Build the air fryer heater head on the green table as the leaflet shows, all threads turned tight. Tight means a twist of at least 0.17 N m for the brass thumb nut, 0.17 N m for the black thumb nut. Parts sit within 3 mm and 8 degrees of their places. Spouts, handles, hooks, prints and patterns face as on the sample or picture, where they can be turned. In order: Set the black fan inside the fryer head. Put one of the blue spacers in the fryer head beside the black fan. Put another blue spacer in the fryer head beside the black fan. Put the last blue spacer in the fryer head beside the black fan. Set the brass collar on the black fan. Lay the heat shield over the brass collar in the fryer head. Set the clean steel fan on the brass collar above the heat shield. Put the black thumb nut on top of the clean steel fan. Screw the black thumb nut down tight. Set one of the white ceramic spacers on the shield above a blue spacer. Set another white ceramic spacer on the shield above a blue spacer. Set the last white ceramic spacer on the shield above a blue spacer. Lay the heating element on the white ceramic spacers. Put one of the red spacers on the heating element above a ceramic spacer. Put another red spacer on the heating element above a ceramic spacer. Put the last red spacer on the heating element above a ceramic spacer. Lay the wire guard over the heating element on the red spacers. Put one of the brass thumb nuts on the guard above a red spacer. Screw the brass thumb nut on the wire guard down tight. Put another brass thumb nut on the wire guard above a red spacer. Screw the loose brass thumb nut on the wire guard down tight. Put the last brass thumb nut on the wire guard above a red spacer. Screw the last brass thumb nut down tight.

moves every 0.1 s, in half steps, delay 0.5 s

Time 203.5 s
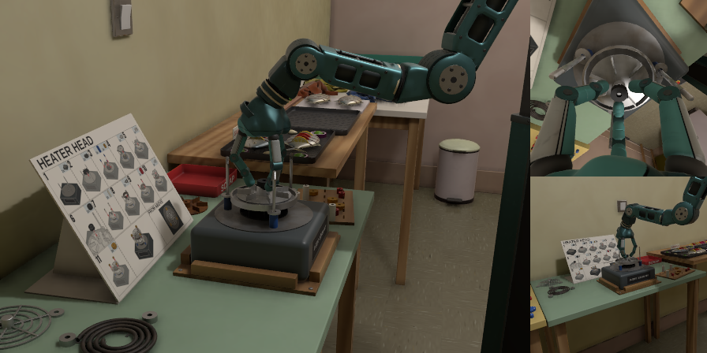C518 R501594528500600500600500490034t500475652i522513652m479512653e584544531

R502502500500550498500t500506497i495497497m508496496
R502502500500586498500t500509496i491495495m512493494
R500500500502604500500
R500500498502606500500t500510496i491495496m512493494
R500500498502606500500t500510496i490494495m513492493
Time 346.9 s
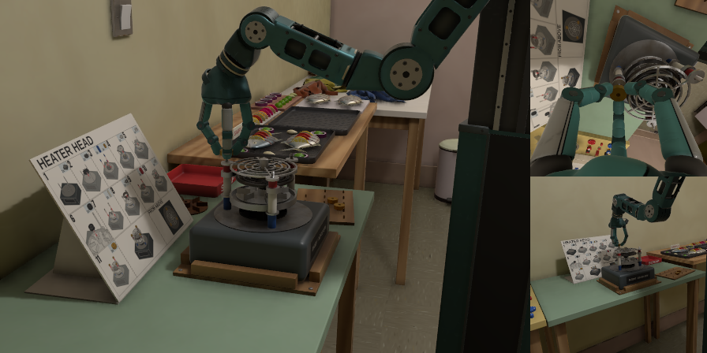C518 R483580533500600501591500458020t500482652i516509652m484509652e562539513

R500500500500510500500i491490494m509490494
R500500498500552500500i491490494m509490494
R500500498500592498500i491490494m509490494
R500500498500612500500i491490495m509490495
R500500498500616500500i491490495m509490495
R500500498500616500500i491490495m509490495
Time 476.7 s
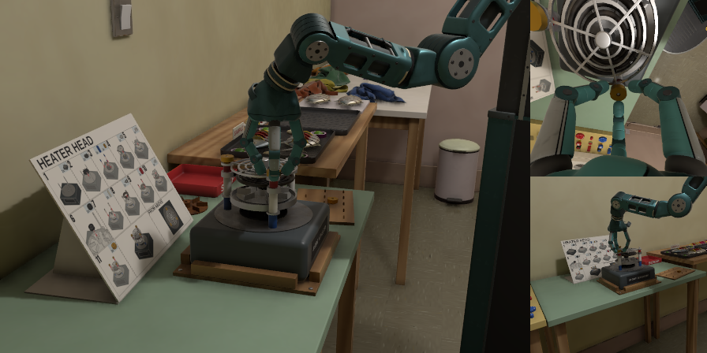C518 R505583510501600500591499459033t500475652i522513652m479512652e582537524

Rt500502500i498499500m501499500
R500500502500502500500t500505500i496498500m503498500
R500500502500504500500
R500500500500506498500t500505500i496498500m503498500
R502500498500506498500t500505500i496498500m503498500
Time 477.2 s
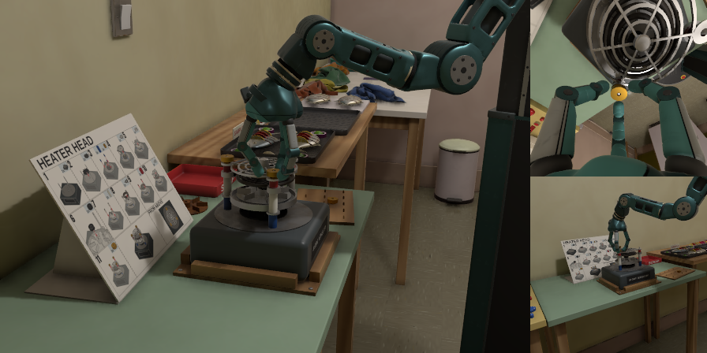C518 R505583510500600500600500507033t500475652i522513652m479512652e585539528

R502500500500508500500t500499500i496498500m503498500
R502502500500518500500t500499500i499500500m503498501
R502502500502554500500t500502499i498499499m501500500
R502500498502594500500t500515494i484491491m515491492
R500500498500616500500t500527486i470483479m528484479
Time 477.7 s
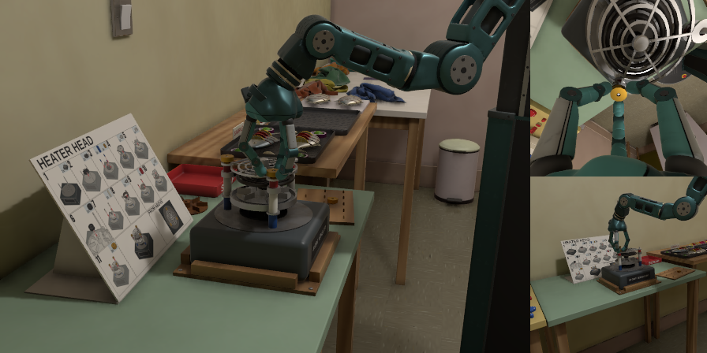C518 R505583510500600500600500505026t500480652i519511652m481511652e585539528

R498500498500620500500t500533479i463479469m536479469
R498500498502622500500
R499498496502622500500i465480470
R497498496500620500500t500530481i465480471
R498498498500616500500
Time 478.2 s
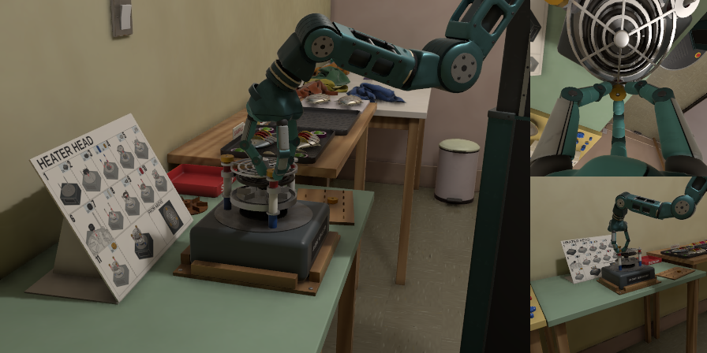C518 R506583510501600500594499467021t500480653i516509652m484509652e583537525

R498496500500594500500
R498498500500570498500
R498498500500552498500
R498496500500542498500
R498496500498526500500
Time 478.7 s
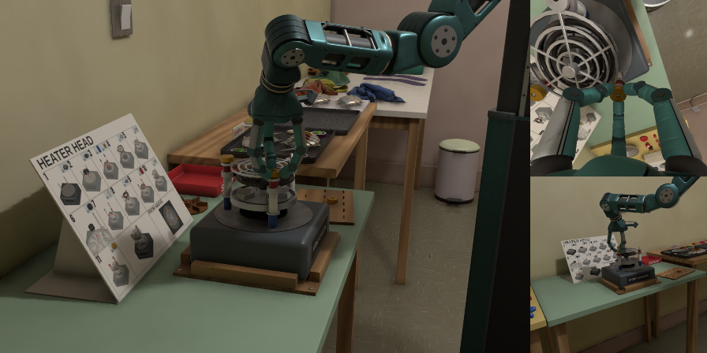C518 R506583510500600500514500401018t500483652i514508651m484509651e569524517

hold
hold
hold
Rt500516492i480489488m520488488
Rt500499500i499500500m501500500
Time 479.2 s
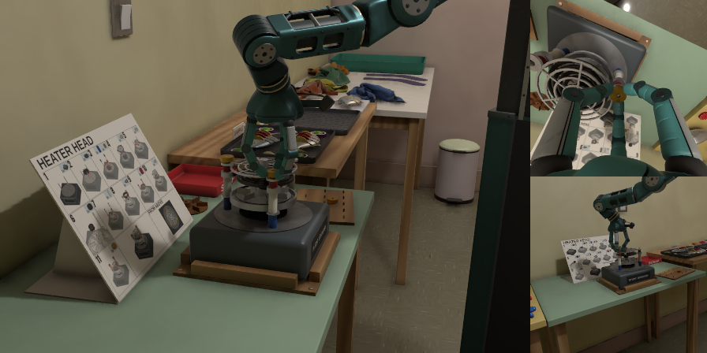C518 R506583510500600501453501412018t500483652i514508651m484509651e557507515

R500498502i501500500m499500500
Rt500499500i501501500m499501500
Rt500499499i501500499m499501499
Rt500498499i501501499m498501499
Rt500496499i502501499m497502499
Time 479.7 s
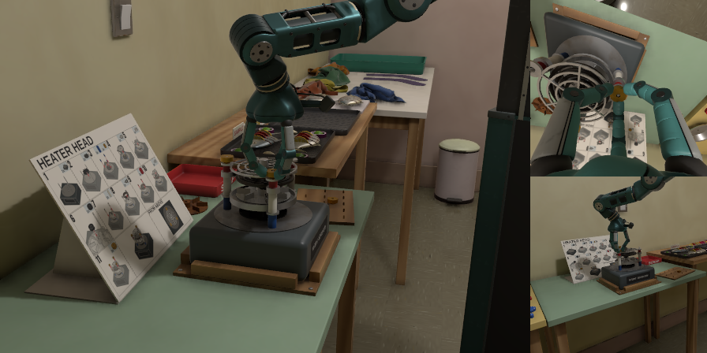C518 R505583510500600500449500414019t500483652i515509652m484509652e556507515

Rt500497500i502501499
Rm499501501
Ri502501501
R500500498500492500500t500499501m500500501
R500500498500476500500i502501501m499500500
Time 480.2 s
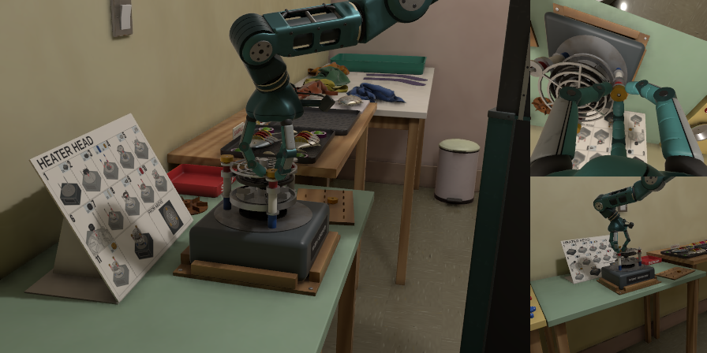C518 R505583510500600500449500414025t500479651i518510652m481511651e557507516

R500500498500448500500t500499500
R502500500500416500500t500499500
R502500500500396500500
R502500502500388500500
R502500500500388500500
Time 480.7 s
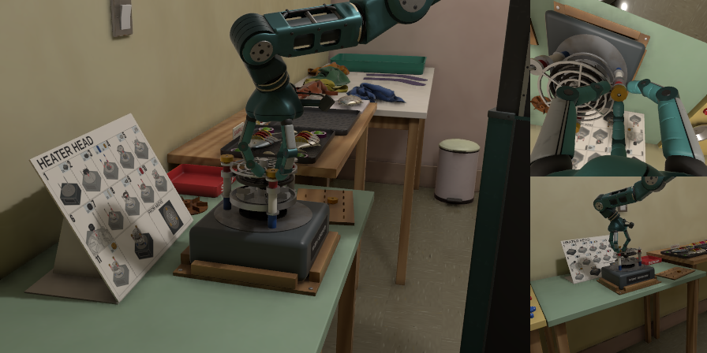C518 R505583510500600500453500412031t500476652i521512652m479512652e557508516

R502500500500388502500
R500500500500388502500
R500500502500390500500
R500500502500390500500
R500500502500390500500
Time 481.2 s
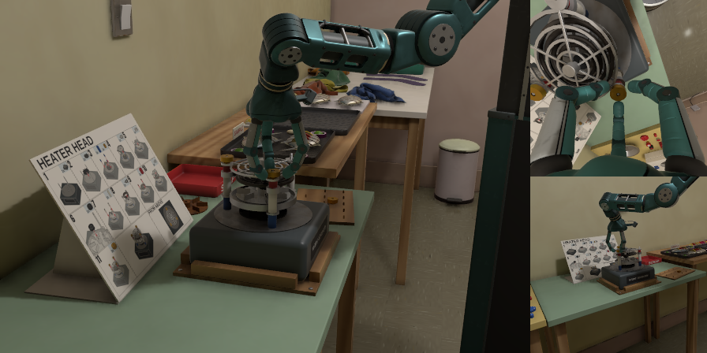C518 R505583510501600499533499406033t500475652i521512652m478512652e570525517

R500500502500414502500
R498500502498456502500
hold
R500500500500498500500
hold
